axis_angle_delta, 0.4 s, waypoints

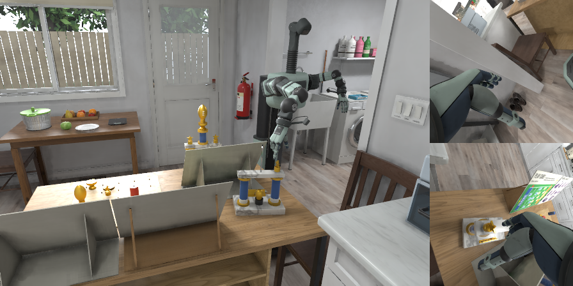R 493 -608 1054, -5 30 -95, 6 -95 -30, 57, tips 12 -8 104, 13 87 105, 5 36 62, -8 34 56. L 219 400 1048, 0 1 -100, -77 64 0, 81, tips 13 10 103, 18 -89 104, 3 -90 105, -11 -90 102. Base. Camera 1197 -1537 1507, -73 58 -34, 62 78 1

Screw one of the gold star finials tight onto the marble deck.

right position: 0.0 0.1 -3.0; rotation: 0.37 -0.91 -0.17 0.8; gripper: 5.7; thumb: 0.0 0.0 0.1; index: 0.0 0.0 0.0; middle: 0.0 0.0 0.0; ring: 0.0 0.0 0.0
left position: -0.1 0.0 0.0
base: 0.0 0.0 0.0
